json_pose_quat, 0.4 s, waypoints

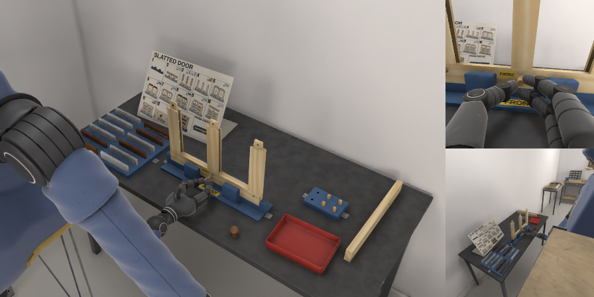R 687 -157 49, 100 2 -2, 2 -100 0, 2, tips 0 -14 176, 15 14 178, -15 7 176. Base. Camera -350 -1003 1331, 62 45 -64, 59 -80 0
{"arm": {"position": [0.687, -0.157, 0.049], "rotation": [0.006, -0.715, -0.009, -0.699], "gripper": 0.002, "thumb": [0.000, -0.014, 0.176], "index": [0.015, 0.014, 0.178], "middle": [-0.015, 0.007, 0.176]}, "base": [0.000, 0.000, 0.000]}

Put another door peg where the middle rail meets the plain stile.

{"arm": {"position": [0.690, -0.158, 0.049], "rotation": [0.016, -0.717, -0.018, -0.696], "gripper": 0.000, "thumb": [0.000, -0.010, 0.175], "index": [0.015, 0.006, 0.175]}, "base": [0.000, 0.000, 0.001]}
